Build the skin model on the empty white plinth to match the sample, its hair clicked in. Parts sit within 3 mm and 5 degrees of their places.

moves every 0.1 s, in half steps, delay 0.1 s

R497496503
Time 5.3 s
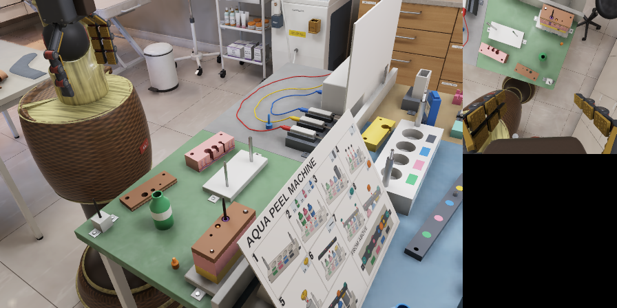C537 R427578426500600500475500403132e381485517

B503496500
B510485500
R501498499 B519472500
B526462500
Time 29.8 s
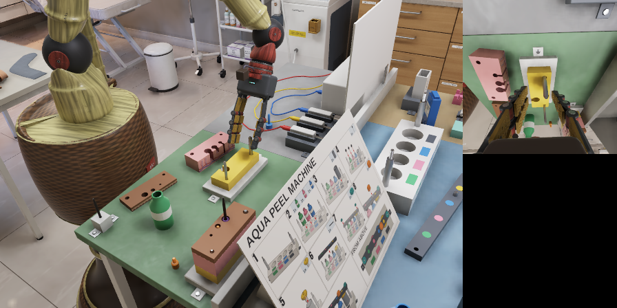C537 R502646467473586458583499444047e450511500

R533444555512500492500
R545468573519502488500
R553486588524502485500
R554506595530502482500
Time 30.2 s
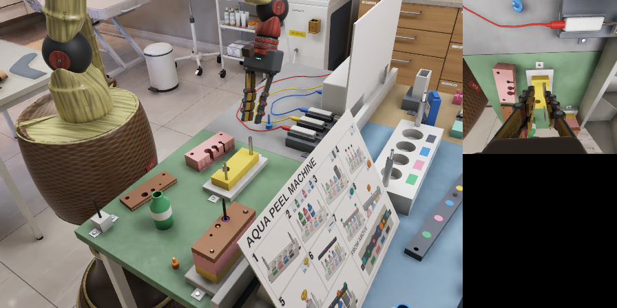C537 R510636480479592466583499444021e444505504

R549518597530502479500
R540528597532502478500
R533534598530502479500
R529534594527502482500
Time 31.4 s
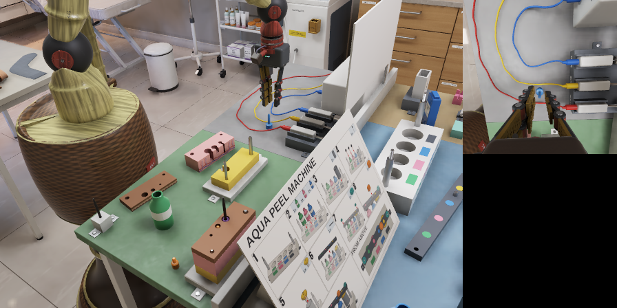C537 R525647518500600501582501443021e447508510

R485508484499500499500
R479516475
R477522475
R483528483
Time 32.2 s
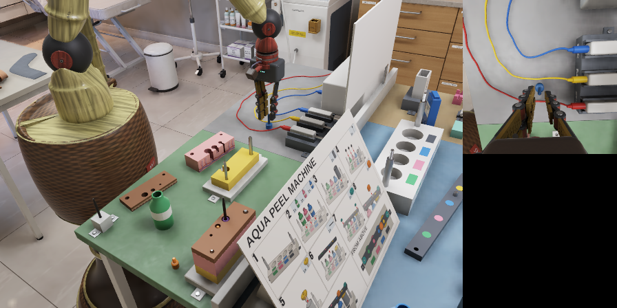C537 R521658513500600500582500443021e449511509

R497520497
R497508497
hold
hold
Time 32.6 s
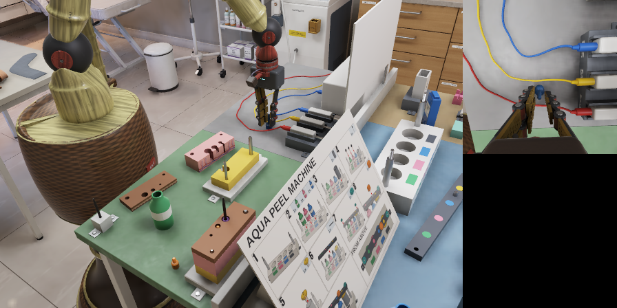C537 R521662513500600500582500443021e452514509

R497496500500500500479
hold
hold
R499496499
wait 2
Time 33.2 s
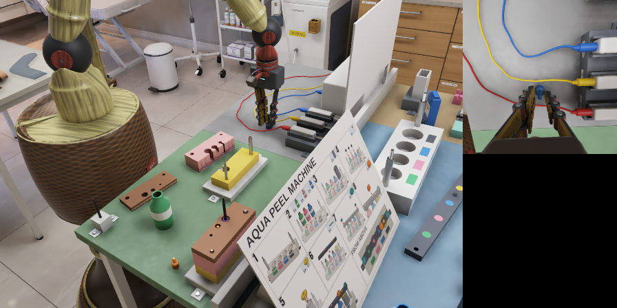C537 R521662513500600500582500443019e452514509

hold
hold
hold
hold
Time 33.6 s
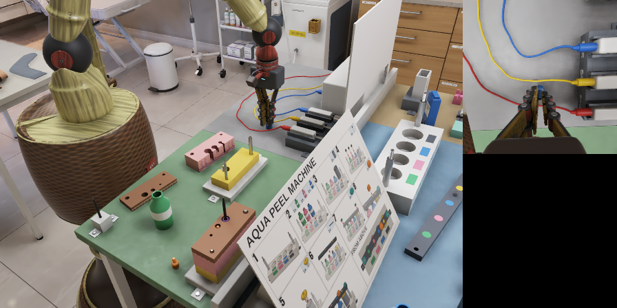C537 R521662513500600500582500443007e452514509

hold
hold
R499484499
R497468497
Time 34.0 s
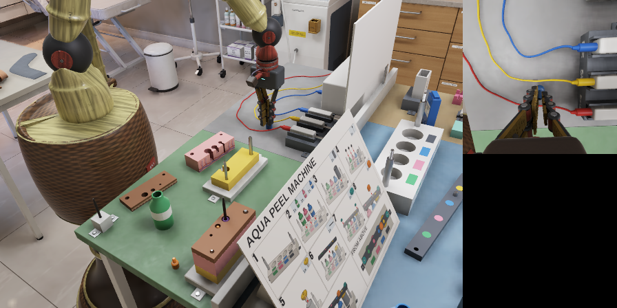C537 R521662513500600500582500443006e452514509

R490446490
R481436477
R470432454
R455438432
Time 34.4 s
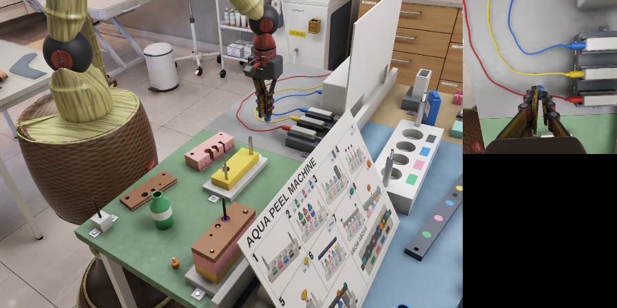C537 R520653511501600500582499443006e446508508

R445450417
R443464408
R441478404
R440488402499500501500
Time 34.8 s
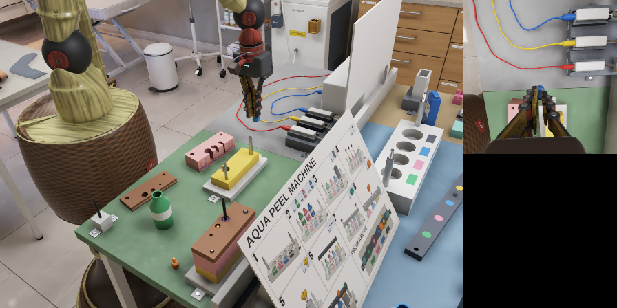C537 R509642493501600501582500443006e434501501

R440498400
R442504398
R444510398
R447516398
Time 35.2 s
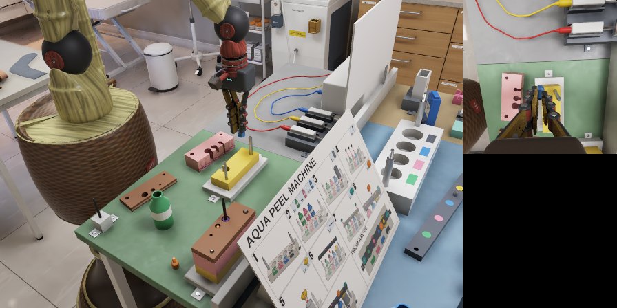C537 R497642472501600501582500443006e427498493

R450520404
R457522414
R469518436
R480512459
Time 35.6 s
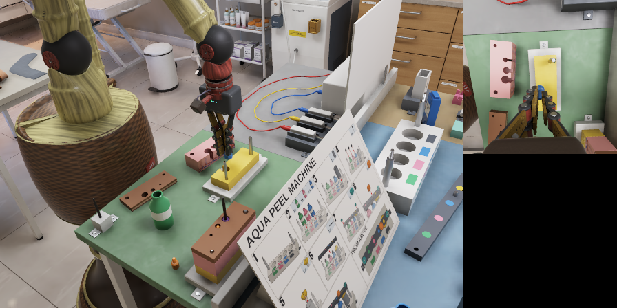C537 R488647453500600501582500442006e425499485

R489504480
hold
hold
hold
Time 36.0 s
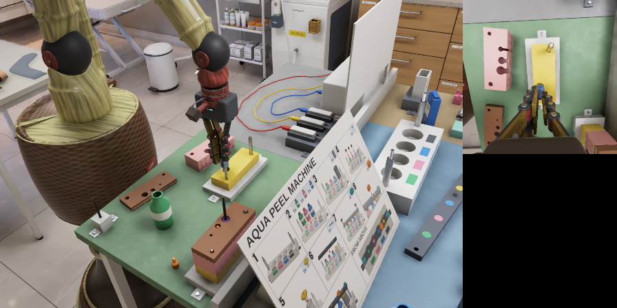C537 R487648449500600500582500443006e425500482

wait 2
R500498500
hold
R499498501
hold
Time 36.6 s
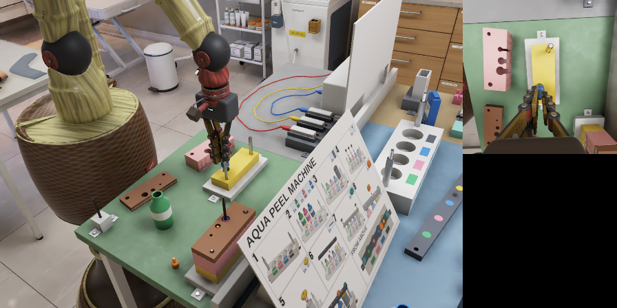C537 R487648450500600500582500443006e426500482

hold
hold
R499502501
R499506501
R497508500
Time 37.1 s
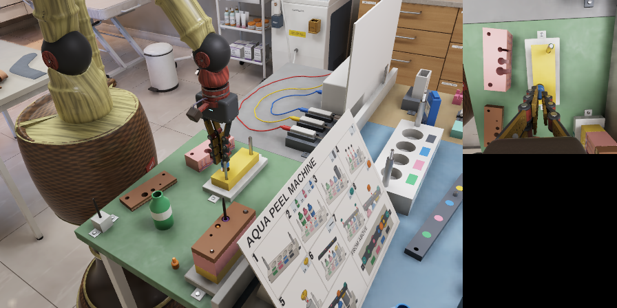C537 R487649450500600500582500443006e426500482

R497508500
R496508501
R497508503
R499508501
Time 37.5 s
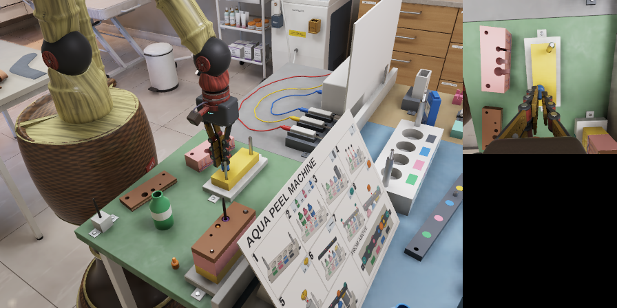C537 R487651450500600500582500443006e427501481

R497508500
R497508500
R497508500
R499508501
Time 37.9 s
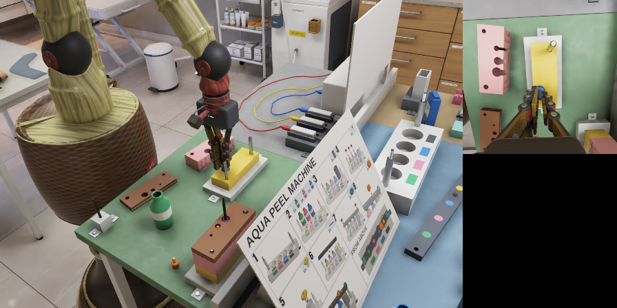C537 R487653450500600500582500443006e428502481

R499508501
R497506500
R497506500
hold
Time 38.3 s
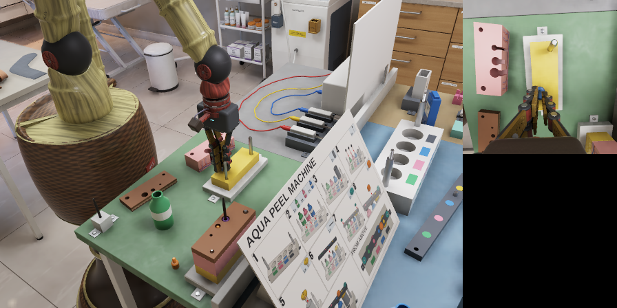C537 R487656450500600500582500443006e430503480

R497496500
hold
hold
R499498501
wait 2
R499498499500500500510
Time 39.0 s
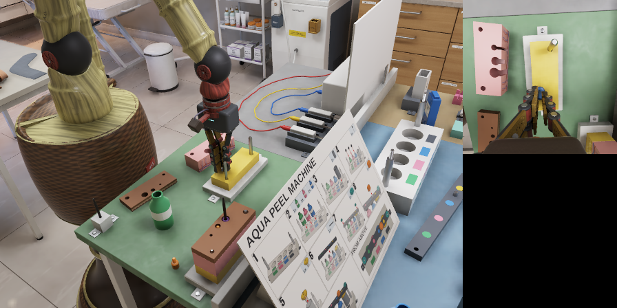C537 R487656450500600500582500443006e430504480

hold
hold
R499498501
hold
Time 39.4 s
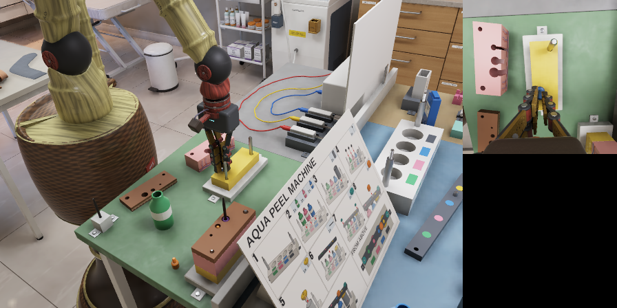C537 R487656450500600500582500443007e430504480

hold
hold
hold
R497480500
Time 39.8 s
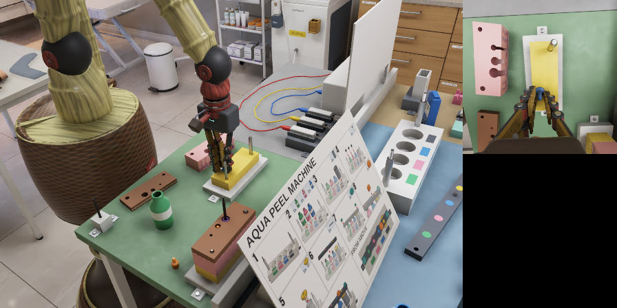C537 R487656450500600500582500443016e430504480

R497464500
R497450500
R498450504500500500530
R502458517
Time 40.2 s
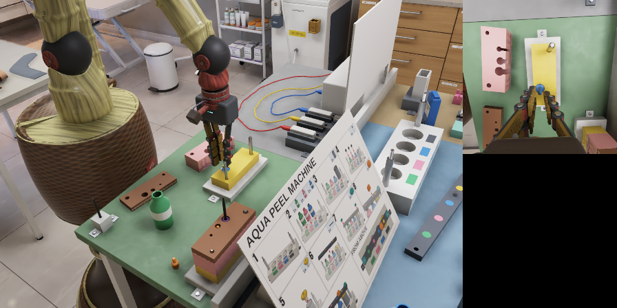C537 R487649450500600500582500443016e427501482

R505468534500500500540
R499482557500504500540
R494494575500508500540
R480512589501512499540
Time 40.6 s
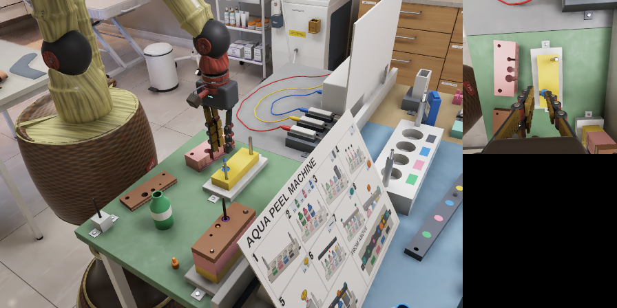C537 R487644458500600499581499441028e422497487

R468522591501514499540
R460528583503512500535
R459526570503510500500
R466520549503508500500
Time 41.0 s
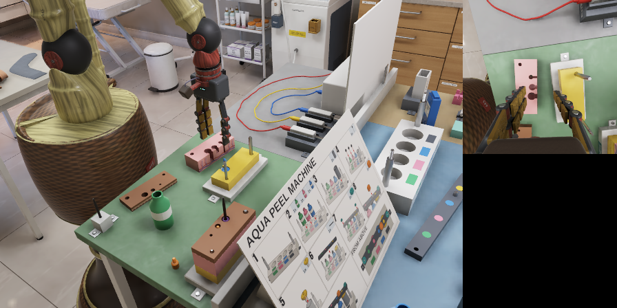C537 R481649476500600499575499434063e420496494

R477512531
R488504514
hold
R497496500500500500500
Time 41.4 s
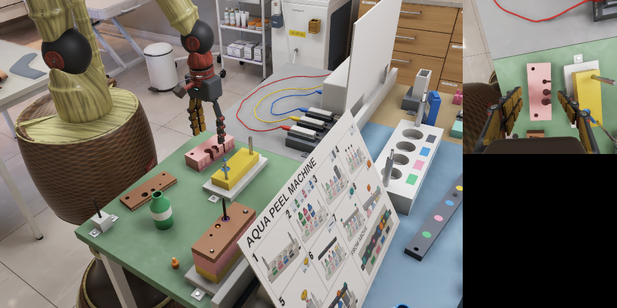C537 R477651482501600500573500432076e418496496

hold
hold
R497498497
hold
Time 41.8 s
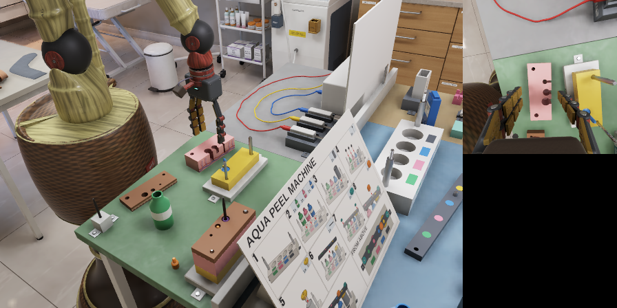C537 R477651482501600500573499432076e418496496

R496502496
R494510494
R492522494501502501500
R493532493
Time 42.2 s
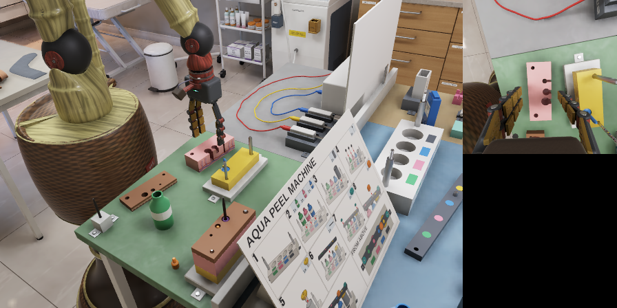C537 R476653481500600500573500432076e419497496

R494538494
R496538498
R497532500
R497522500
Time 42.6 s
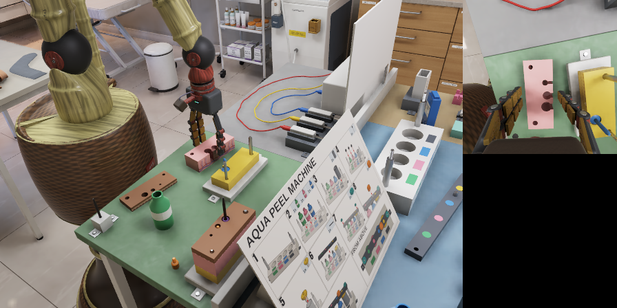C537 R476660481499600501573501431076e425501494

R496512498
hold
R499498499
R499498499499500499469
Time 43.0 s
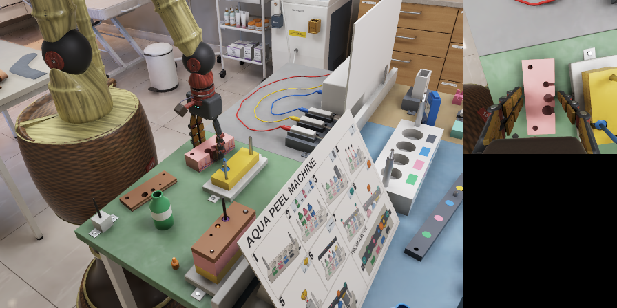C537 R476664481500600500573501432076e428503493

hold
hold
hold
hold
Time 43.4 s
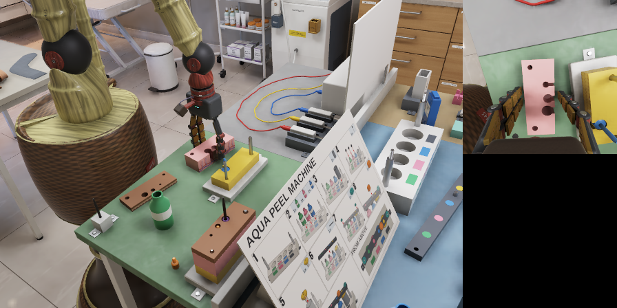C537 R476664481500600500573500432075e428503493

hold
hold
hold
hold
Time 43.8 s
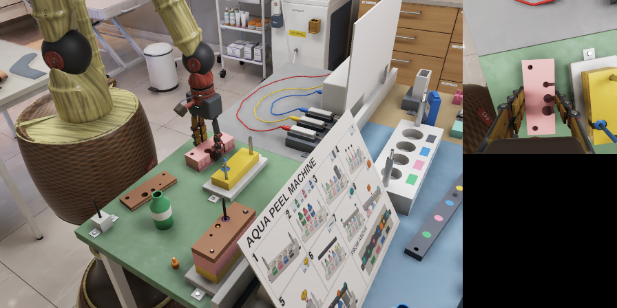C537 R476664481500600500573500432056e428503493

hold
hold
hold
R499484499501504499500
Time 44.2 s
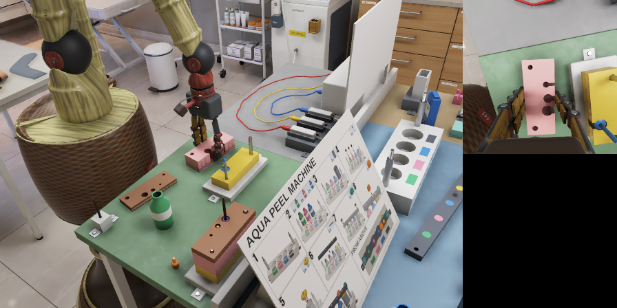C537 R476664481500600500573500432055e428503493

R499470499501510499500
R500458494500526500500
R497452491500542503500
R502448484501558501500
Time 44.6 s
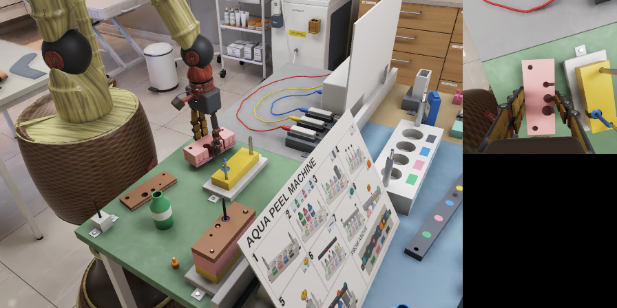C537 R476659480501600500567500425055e424500494

R505448479500570500500
R506454475500576500500
R508456473500576500500
R509460475501576501500
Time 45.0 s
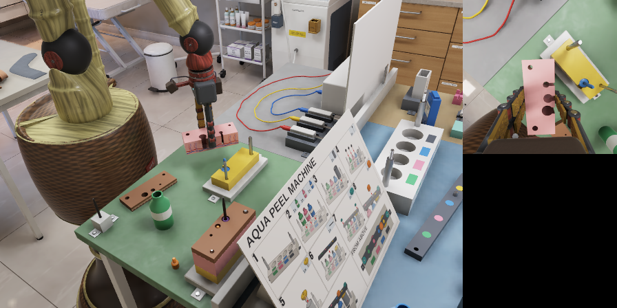C537 R477649476501600500518500402055e418496494

R509462478500576503500
R512464480499576501500
R513464482499576501500
R515466481500576500500
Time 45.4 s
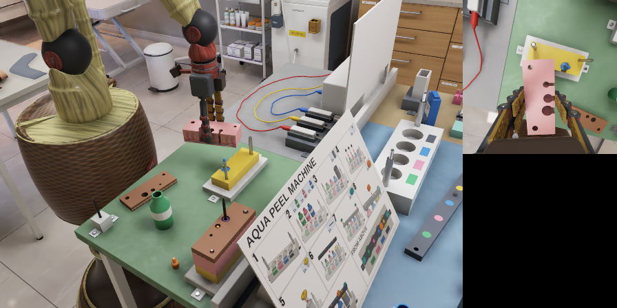C537 R480641472500600500464500407055e415494494

R515466481500576500500
R516466482500576500500
R516466482500576500500
R517468481500576500500
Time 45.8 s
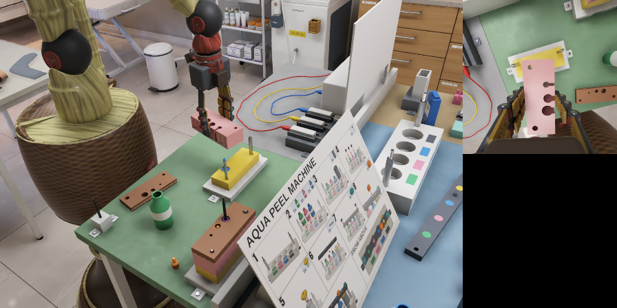C537 R484635468500600501421500439055e413493494

R520468478500576500500
R522470476499576501500
R525474474500576500500
R525484468500576500500
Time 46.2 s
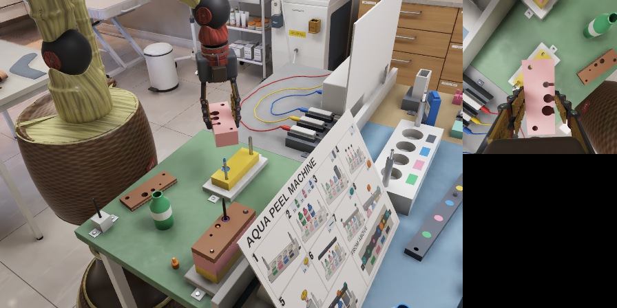C537 R488629463500600501401500490055e414492493

R525496462500576500500
R519514465499570501500
R513528473497560500500
R505532485499544499500
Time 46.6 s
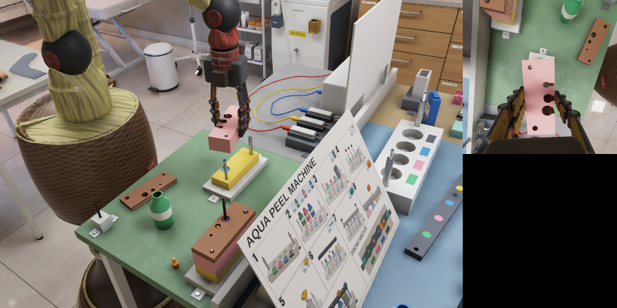C537 R494631456499600501409499541055e419494489

R500524494499530499500
R497510500499516499500
R497500500
R497496500
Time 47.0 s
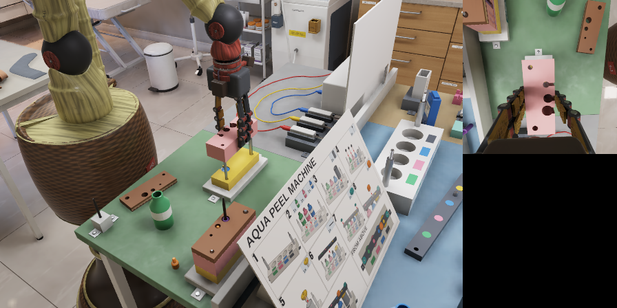C537 R494635455500600500418500557055e423496487

hold
hold
R499500501
R500504503500498500500
R501506504
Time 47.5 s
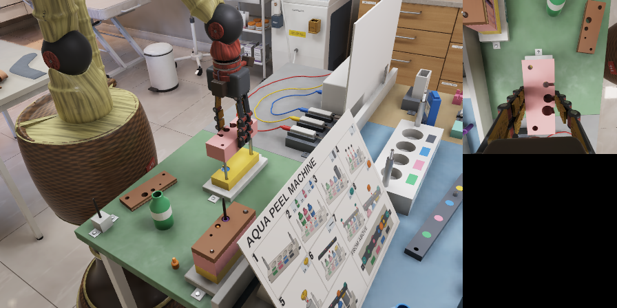C537 R494636455500600500418500557055e423497487

R500508503
R499508501
R497508500
R497506500
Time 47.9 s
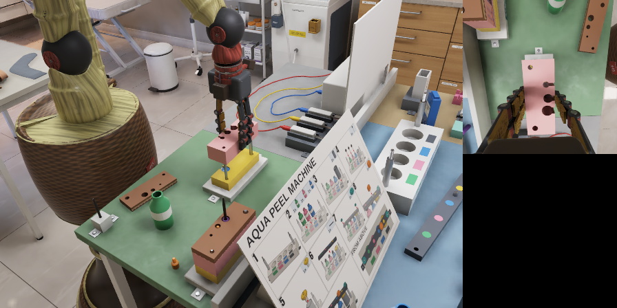C537 R495638456500600500418500557055e424497487

R497506500
R497506500
R499508501
R499508501
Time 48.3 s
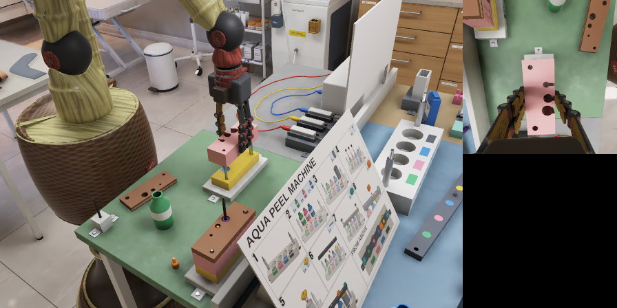C537 R495640456500600500418500557055e426498486

R497508500
R497506500
R497506500
R497506500
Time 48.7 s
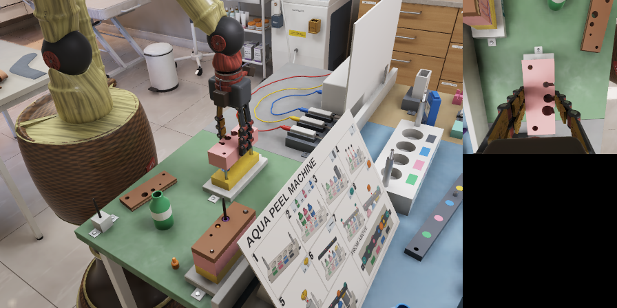C537 R495642456500600500418500557055e427499486

R497508500
R499508499
R499508499
R497506500
